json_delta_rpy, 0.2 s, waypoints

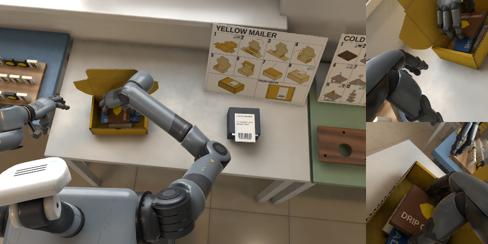R 511 11 72, 0 1 -100, -3 100 1, 79, tips 17 -2 124, 28 93 125, 6 94 125, -17 94 121. L 452 231 126, -2 0 -100, -89 46 1, 96, tips 17 13 122, 29 -106 123, 6 -107 125, -18 -107 121. Base. Camera -20 -242 1298, 37 0 -93, 2 -100 1

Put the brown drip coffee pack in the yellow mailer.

{"right": {"position": {"x": 0.2, "y": 0.1, "z": -16.1}, "rotation": {"roll": 0.1, "pitch": -0.2, "yaw": -0.1}, "grip": 0.67, "thumb": {"thumb_x": 0.3, "thumb_y": 17.9, "thumb_z": 1.2}, "index": {"index_x": -0.9, "index_y": -9.8, "index_z": 0.8}, "middle": {"middle_x": 0.0, "middle_y": -5.6, "middle_z": -0.3}, "ring": {"ring_x": -0.1, "ring_y": -2.7, "ring_z": -0.2}}, "left": {"position": {"x": -0.4, "y": -0.2, "z": 0.3}, "thumb": {"thumb_x": 0.2, "thumb_y": -0.5, "thumb_z": 0.0}, "index": {"index_x": -0.1, "index_y": 0.0, "index_z": 0.3}, "middle": {"middle_x": 0.0, "middle_y": -0.2, "middle_z": 0.0}, "ring": {"ring_x": 0.0, "ring_y": 0.8, "ring_z": -0.1}}}
